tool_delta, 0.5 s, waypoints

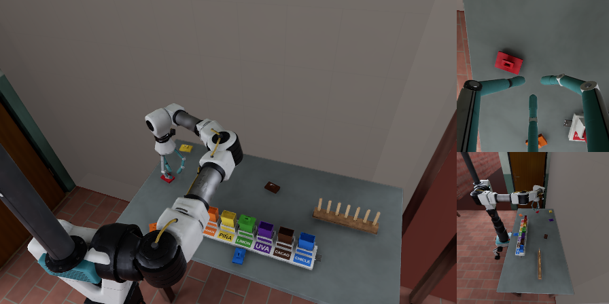R -334 1046 958, 0 100 -1, 68 0 -73, 32, tips 0 -22 199, 19 11 199, -19 11 200. Base. Camera 1131, -6 70 71, 100 8 0

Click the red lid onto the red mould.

R492430532500501481501t500500500i500500499m500500500 B500500500
